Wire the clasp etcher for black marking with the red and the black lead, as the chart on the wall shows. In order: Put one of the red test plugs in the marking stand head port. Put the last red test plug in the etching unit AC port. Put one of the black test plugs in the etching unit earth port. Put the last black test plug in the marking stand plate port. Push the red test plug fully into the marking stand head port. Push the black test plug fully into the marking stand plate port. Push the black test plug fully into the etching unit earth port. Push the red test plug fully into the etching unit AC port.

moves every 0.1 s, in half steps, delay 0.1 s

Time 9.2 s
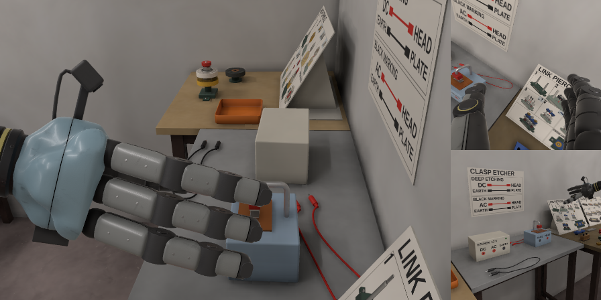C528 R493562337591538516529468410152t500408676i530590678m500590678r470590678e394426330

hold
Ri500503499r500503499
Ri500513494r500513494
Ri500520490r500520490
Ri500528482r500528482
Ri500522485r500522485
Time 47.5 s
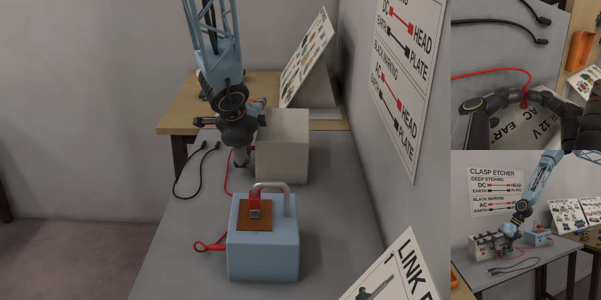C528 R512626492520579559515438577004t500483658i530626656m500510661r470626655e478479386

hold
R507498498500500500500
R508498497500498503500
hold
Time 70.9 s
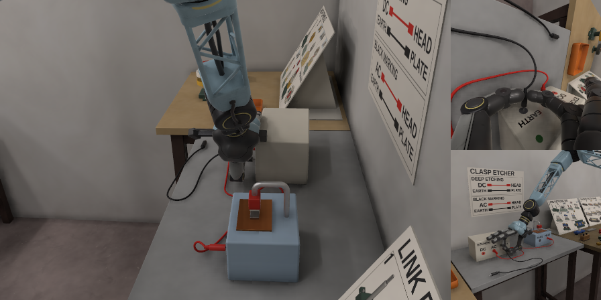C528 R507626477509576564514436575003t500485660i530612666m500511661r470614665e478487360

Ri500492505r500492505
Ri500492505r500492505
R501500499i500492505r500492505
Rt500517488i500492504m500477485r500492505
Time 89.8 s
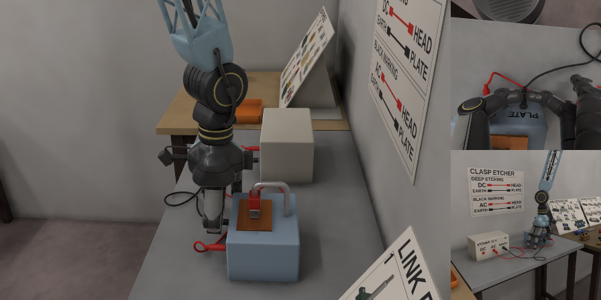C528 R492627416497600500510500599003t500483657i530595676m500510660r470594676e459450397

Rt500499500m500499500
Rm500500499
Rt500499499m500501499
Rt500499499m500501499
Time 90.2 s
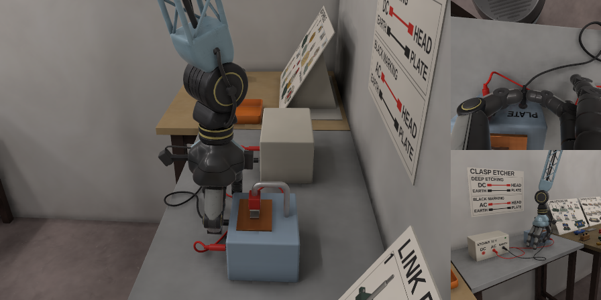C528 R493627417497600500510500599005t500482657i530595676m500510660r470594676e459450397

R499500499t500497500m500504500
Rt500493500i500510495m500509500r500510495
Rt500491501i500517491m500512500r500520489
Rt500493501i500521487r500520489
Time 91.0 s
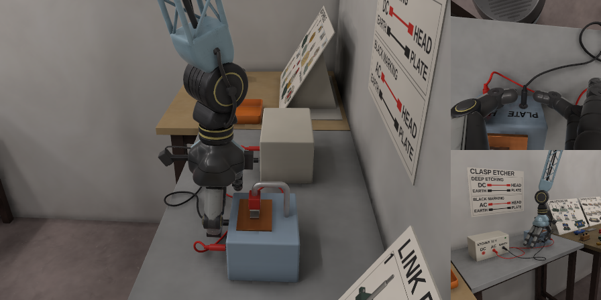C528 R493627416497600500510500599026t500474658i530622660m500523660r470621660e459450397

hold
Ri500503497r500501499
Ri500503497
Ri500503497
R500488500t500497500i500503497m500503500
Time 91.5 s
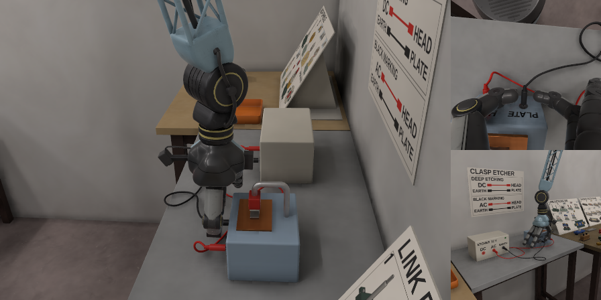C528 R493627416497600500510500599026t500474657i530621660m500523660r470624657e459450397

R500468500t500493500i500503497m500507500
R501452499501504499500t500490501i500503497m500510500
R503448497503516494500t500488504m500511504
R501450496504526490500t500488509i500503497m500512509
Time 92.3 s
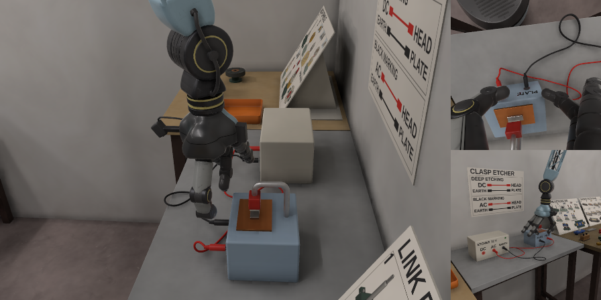C528 R494610414508600504535494593068t500453672i530620661m500545675r470625657e443434395

R504464479507534490500t500490502i500503497m500511502
R507466479507532490500t500489500m500511500
R507468476508532491500t500488499i500503497m500512500
R508470472510534493500t500487499i500505496m500512500
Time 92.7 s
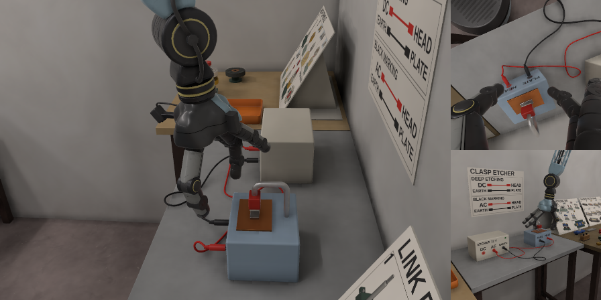C528 R495602410516598506557485581095t500440677i530621660m500558678r470625657e435429391

R508474472510534493500t500487500m500512500
R509474473510534493500t500488500m500512500
R509476473511534494500t500488500m500512500
R511480472510532496500t500489500m500512500
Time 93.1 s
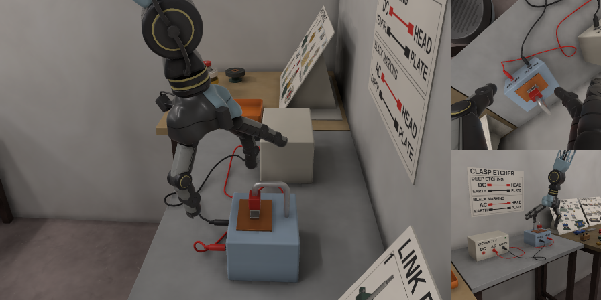C528 R497596404524597508575476562124t500426676i530623659m500573678r470625657e429425386

R512484470511532497500t500487500m500511500
R514488474511534497500t500486500m500511500
R514492474513534498500t500492501m500508500
R514498477511532500500
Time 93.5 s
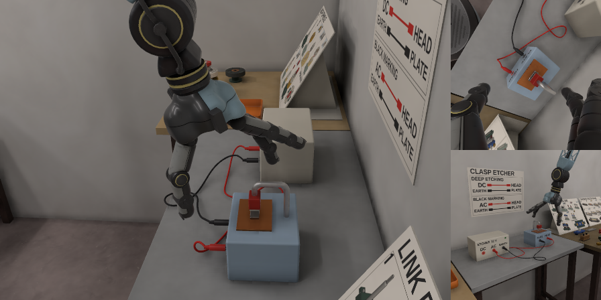C528 R500593398528595510587470539152t500411676i530623658m500588678r470625657e427424380

R515502481513532501500t500498500m500501500
R515508484511534503500t500498499
R515516484511534505500
R517524491511532505500
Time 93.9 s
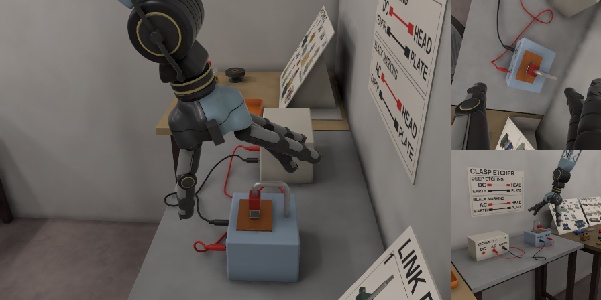C528 R503594394529595511594469513152t500408677i530623658m500591678r470625657e430426376

R515532493510532507500
R511538497510528510500
R511540503509524511500
R507540501504520510500
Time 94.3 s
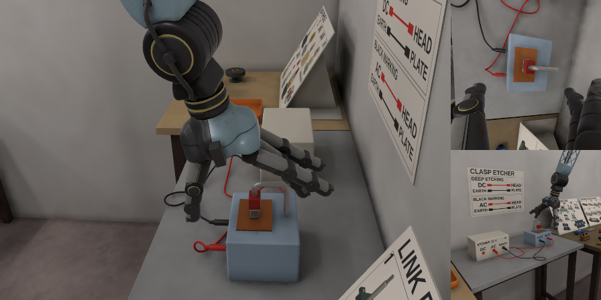C528 R506601392525596513596476489152t500407676i530623658m500591678r470625657e438432375

R504536501503514508500
R501526501503508506500
R501512499
hold
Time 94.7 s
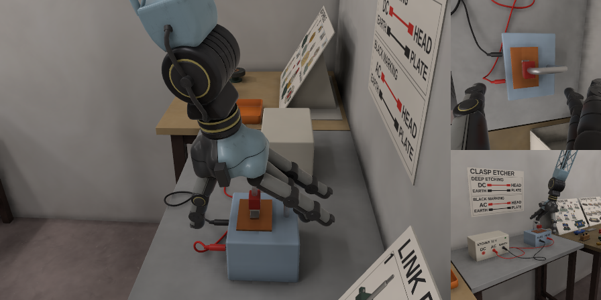C528 R507608393521597513596482479152t500407676i530623658m500591678r470625657e444436375

R499500501
hold
Rt500499499m500501499
Rt500492496i500501499m500508496r500499501
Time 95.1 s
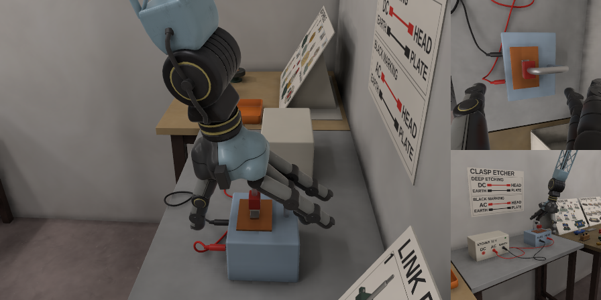C528 R507608393521597513596482479152t500407676i530623658m500591678r470625657e444436375

Rt500483488i500498500m500518489r500496502
Rt500477483i500496501m500520488r500495503
Rt500479483i500498500m500519487r500495502
Rm500514490
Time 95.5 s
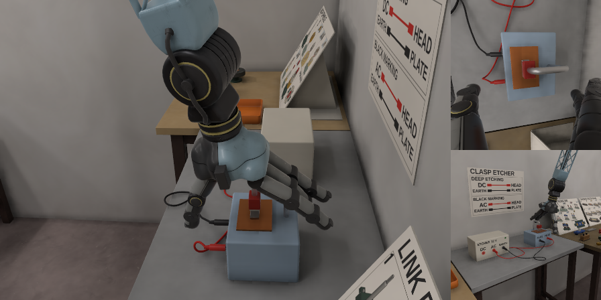C528 R507608393521597513596482479152t500391665i530619662m500607668r470620660e444436375

Ri500500498
hold
hold
R497516500t500504503i500497502m500497501r500496502
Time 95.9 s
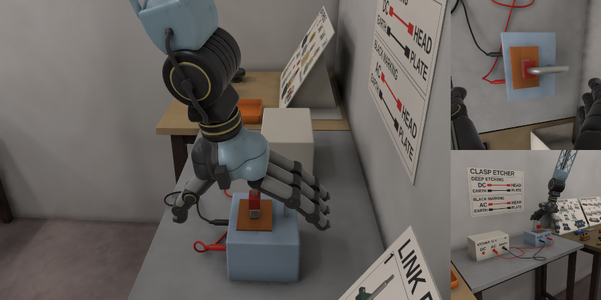C528 R507608393521597513596482479152t500380656i530617661m500618661r470618660e444436375

R494534500t500505505i500494503m500495503r500494503
R497546500m500495502r500494503
R499546501t500504504i500495503m500495503r500495504
R499540501t500505505i500497503m500495503
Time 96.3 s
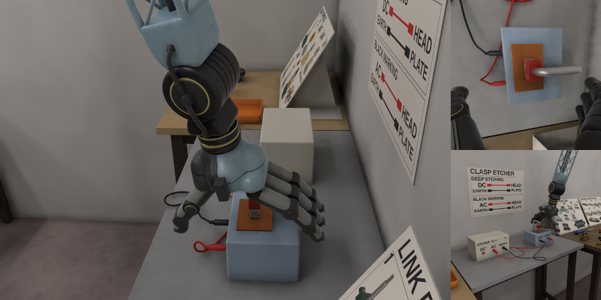C528 R506616393521597513596482479152t500384660i530612664m500613663r470612663e450442373

R500530500t500504503i500498501m500500501r500498501
R499516499t500510506i500494503m500496502r500494503
Rt500502501i500499501m500498501r500499500
Rm500498501
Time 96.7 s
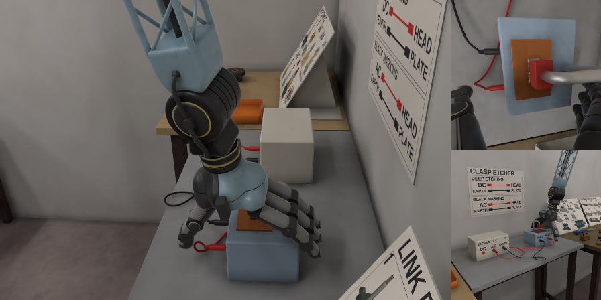C528 R506621393521597513596482479152t500391665i530607666m500610665r470607666e453446371

R500498500i500502499
Rt500499500i500498501m500499501r500500501
R500502500t500504503i500494504m500495504r500496504
R500506500t500508505i500491506m500492506r500492506
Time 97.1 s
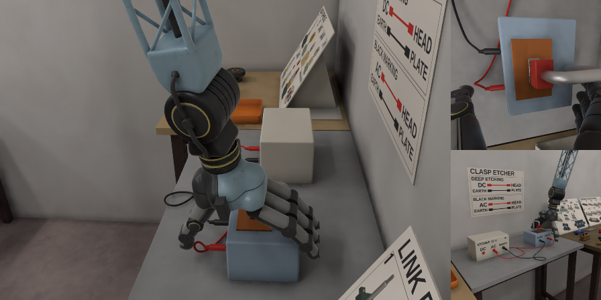C528 R506621393521597513596482479152t500390664i530607667m500608667r470608667e453446371

Rt500511508i500489508m500490508r500489508
Rt500511507i500489507m500488507r500488507
Rt500510507i500490507m500488507r500488507
Rt500510506i500489505m500499500r500488505
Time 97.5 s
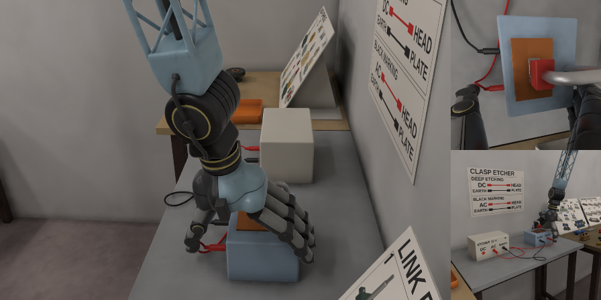C528 R507622393522597513596481479152t500400672i530596675m500600673r470595675e454446371

Rt500511504i500501499r500489503
Rt500513503r500493501
Rt500500499r500495500
Ri500498501m500497502r500499501
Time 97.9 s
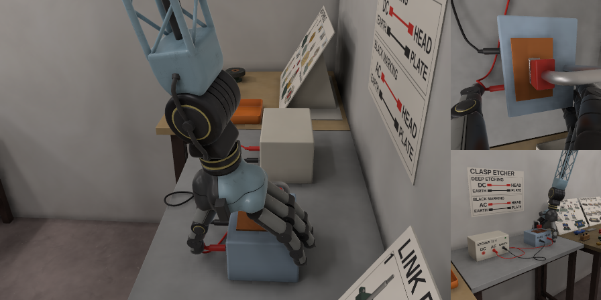C528 R506622393521597513596482479152t500406673i530598674m500602671r470587678e454446371

Rt500505503i500494503m500493503r500495502
Rt500517507i500489505m500488505r500491504
Rt500525509i500486505m500485506r500487504
R499502501500500500500i500487505
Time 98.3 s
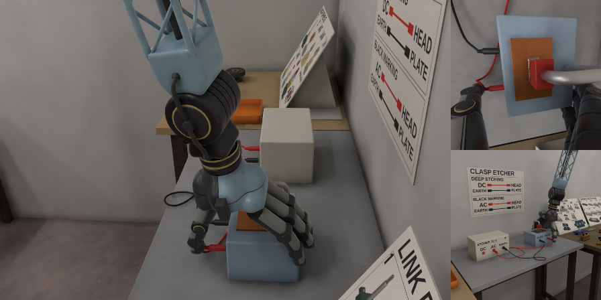C528 R506621393521597513596482479152t500407675i530594675m500598673r470582680e454446371

R499502501t500522508i500487505m500487506r500490502
Rt500521507i500487505m500487506r500491502
Rt500523507i500484506m500484507r500489501
hold
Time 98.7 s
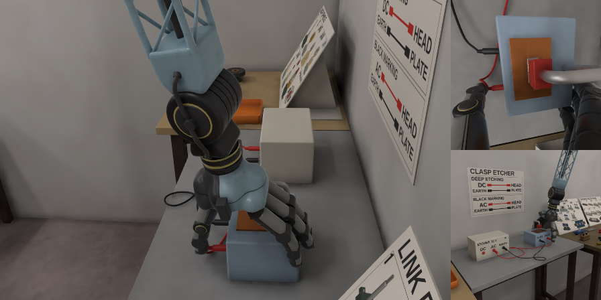C528 R507621393521597513596482479152t500412677i530593676m500597674r470577681e453446372

Rt500524507i500483507m500482508r500489501
hold
Rt500525507r500492501
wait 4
R497504503t500523507i500484506m500483507r500495501
Rt500508503i500494502m500492503r500508498
R497504503t500487493i500507495m500505496r500525491
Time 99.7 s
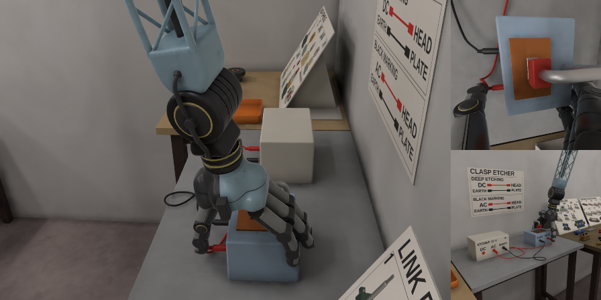C528 R507621392521597513596482479152t500411678i530593677m500597675r470573681e453445372

Rt500478486i500510493m500511492r500533486
Rt500476484i500510493m500509493r500533485
R500496500t500484489i500513491m500509493r500521489
R500478500t500493495i500508494m500504497r500508496
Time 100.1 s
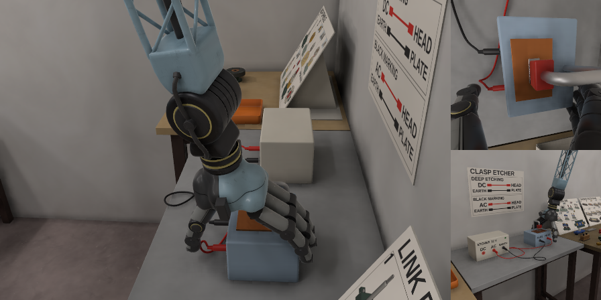C528 R506621393521597513596482479152t500392666i530602670m500606668r470606668e453446372

R500458500r500501500
R503440503497500497500i500501499r500498501
R509434506494500497500
R512452517491496497500
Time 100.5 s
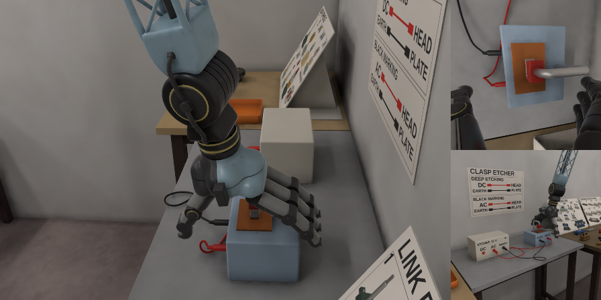C528 R507611393523597512596480479152t500388663i530609665m500609665r470609666e445437377

R513474527487494499500t500501501
R513486529487494499500
R513484532487494499500
R509486531486494500500e489496589
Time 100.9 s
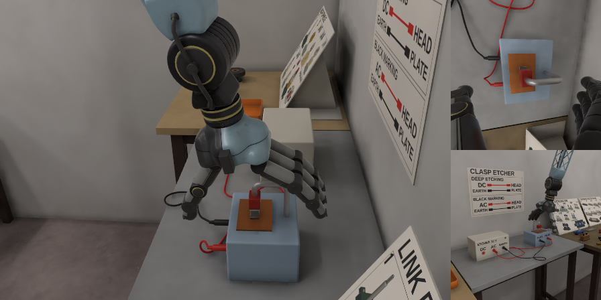C528 R509605398524597506596477484152t500389664i530609665m500610665r470609666e442434394

R508492535484494502500e490502591
R505498538484494502500
R502500538486494503500
R499500538486494503500e489510584
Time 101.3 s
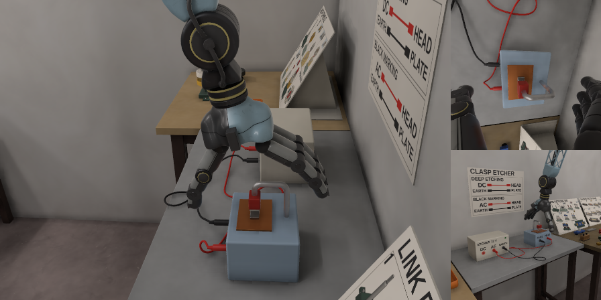C528 R511604406523597497597477491152t500389664i530609665m500610665r470609666e440435412

R495506540483494503500e489514586
R492510543482494505500e489520592
R494516535483496506500
R493520521486498506500
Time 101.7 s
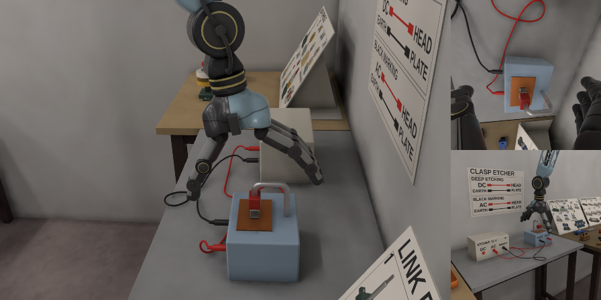C528 R510605415520597487598480498152t500389664i530609665m500610665r470609666e438438429

R496516507492498503500
hold
hold
hold
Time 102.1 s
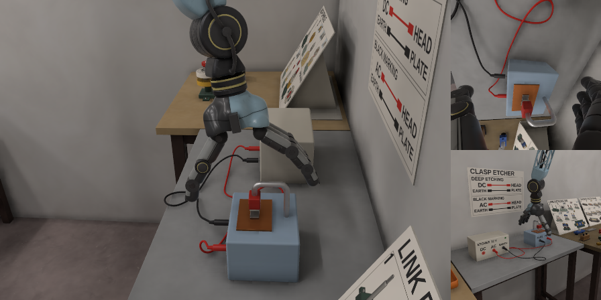C528 R509608416518597482598482500152t500389664i530609665m500609665r470609666e438441434

R499518504
R499536504
R500548503
R500548500
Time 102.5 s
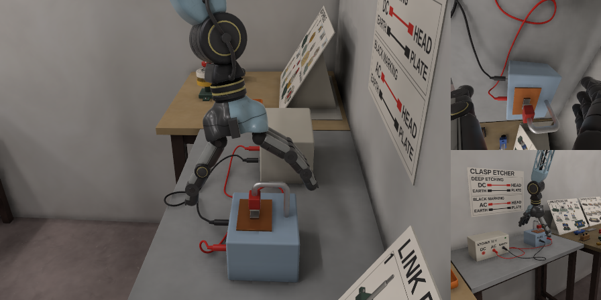C528 R509613417518597482598482500152t500389664i530609665m500609665r470609666e442445437

R499542499
R500530500
R500516500
hold
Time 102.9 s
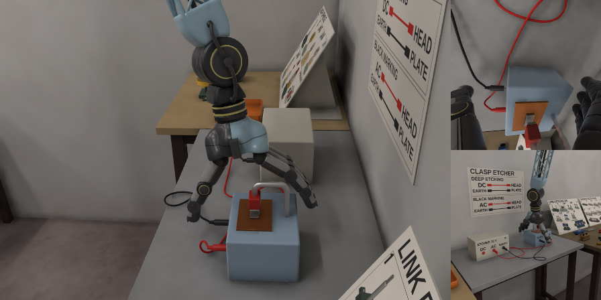C528 R509621417518597482598482500152t500389664i530609665m500609665r470609666e446450438

hold
R500500500500498500500
hold
Rt500503502m500498502r500498502
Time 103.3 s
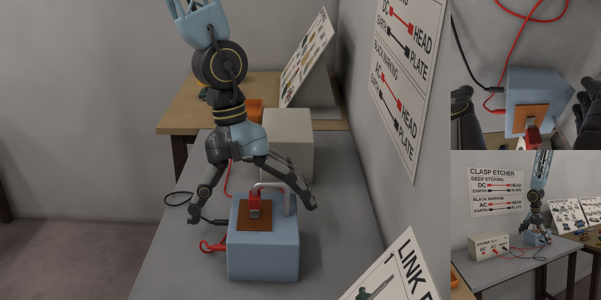C528 R509621417518597482598482501152t500389664i530609665m500609665r470609666e446450438

R500502500t500506504i500496503m500494504r500495504
R500504500t500509507i500493506m500491507r500491507
Rt500511508i500490508m500489508r500489508
Rt500511508i500489508m500488508r500488508
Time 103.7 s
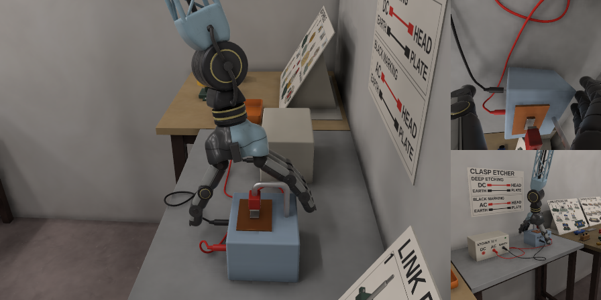C528 R509622417518597482598482501152t500394668i530605669m500604670r470603671e447451438

Rt500512507i500488507m500488507r500488506
Rt500513505i500488506m500499500r500488504
R497502500t500514503i500488503r500498500
Rt500501501i500489502
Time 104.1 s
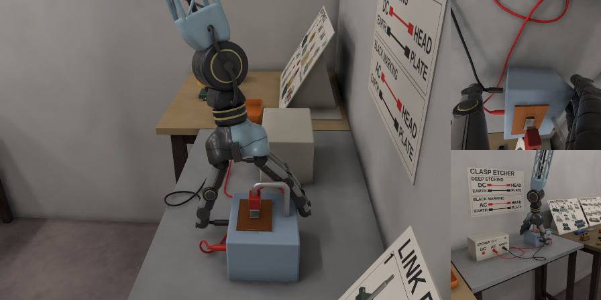C528 R509622417518597483598482501152t500404674i530591677m500600673r470594676e447451438

Rt500505503i500502499m500491504r500497502
Rt500513506i500501501m500486507r500491504
Rt500526509i500495503m500481508r500484506
Rt500528509i500490504m500481508r500483506
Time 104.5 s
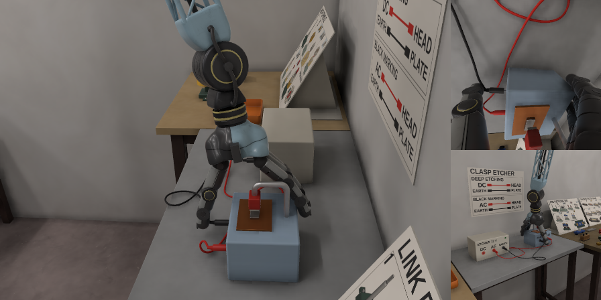C528 R509622417518597483598482500152t500406675i530588678m500599673r470595675e447450438

Rm500481508
Rt500524507r500485506
hold
Ri500497501
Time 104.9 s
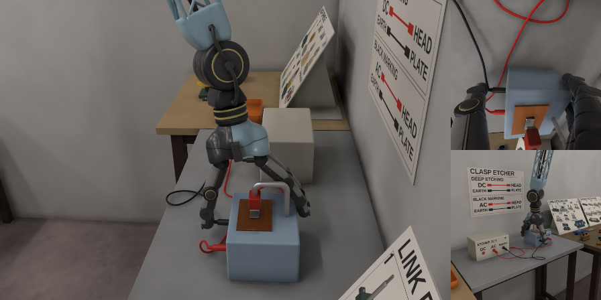C528 R509622417517597483598483500152t500412678i530580681m500598674r470594676e447450437

Rt500524506i500496501m500480508r500483506
hold
Ri500496501
Rm500479508
hold
Ri500497501
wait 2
R499502499t500523506m500482507
Rt500511503i500506498m500488505r500491503
Rt500490495i500514494m500501498r500505496
Rt500477487i500529485m500507494r500509494
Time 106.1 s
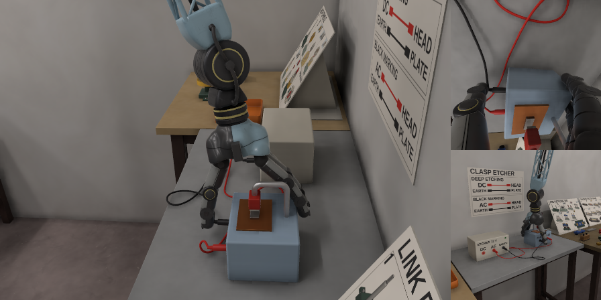C528 R509622417517597483599483500152t500411677i530580681m500598674r470594676e447450437

R497500500t500476485i500527485m500509493r500512492
R497494500i500520488m500511492r500514491
R500476500t500492494i500508495m500507496r500508495
R501456501501500499500t500498498m500503498
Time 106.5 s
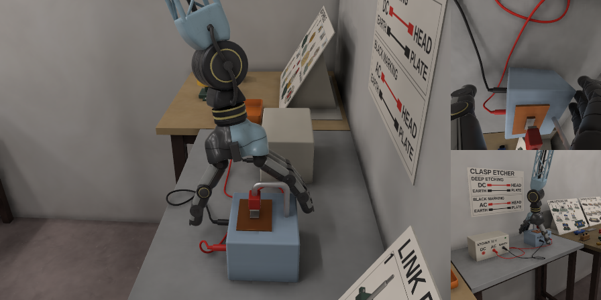C528 R508621417518597483598482501152t500389664i530608666m500608666r470607667e445449438

R503448514508500494500
R509452531515502490500
R519462558520502488500i500499500
R525474583521502490500
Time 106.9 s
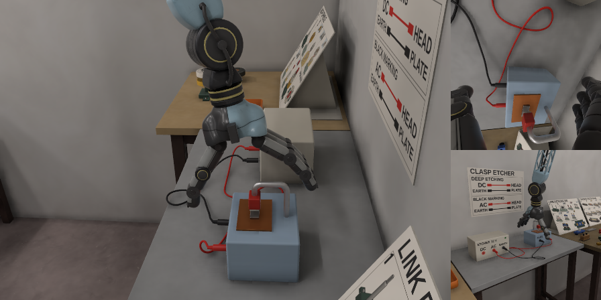C528 R510610422523597490597477498152t500389663i530610666m500609665r470609666e440440430

R530482596520502491500
R531486597515504493500
R530486599511504494500
R529486600507504496500
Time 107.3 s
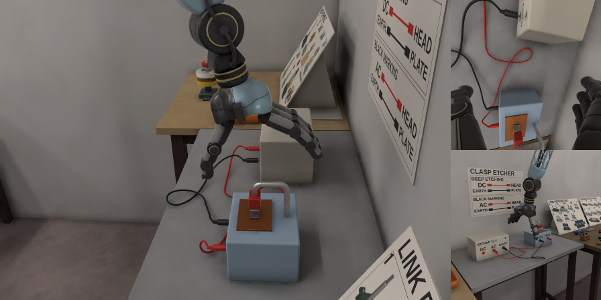C528 R516606443529596501596471493152t500389663i530609666m500609665r470609666e438440433

R530488599503504497500
R528490594500504497500
R525494583497504497500
R521498570494504497500
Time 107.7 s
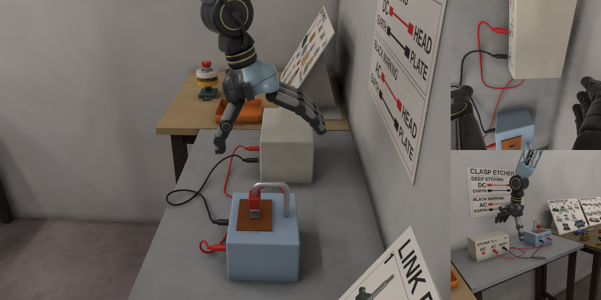C528 R523604464530595502595470489152t500389663i530609666m500609665r470609666e434445447

R515506553493504499500
R511512538493504499500
R506508517
R501502504
